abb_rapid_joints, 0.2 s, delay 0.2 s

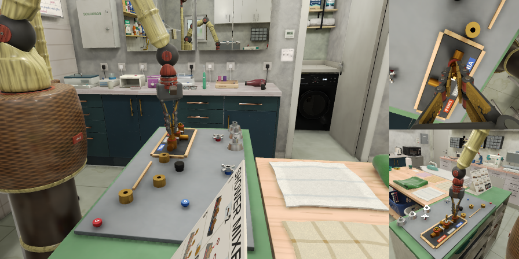R joints -11 26 32 98 0 23 -105, 546 97 984, 1 0 -100, -90 -43 0, 9. Torso joints 412. Base. Camera 777 -818 1307, -14 93 -33, 99 14 -2
MoveAbsJ [-10.6,26.3,32.1,97.5,-0.2,23.5,-104.9], vmax, fine, tool0;
g_MoveTo 8.8;
Set_torso [411.5];
Set_base [0.0,0.0,0.0];

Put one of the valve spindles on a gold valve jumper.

MoveAbsJ [-10.6,26.4,32.1,97.5,-0.3,23.5,-104.8], vmax, fine, tool0;
g_MoveTo 23.0;
Set_base [0.1,0.0,0.0];
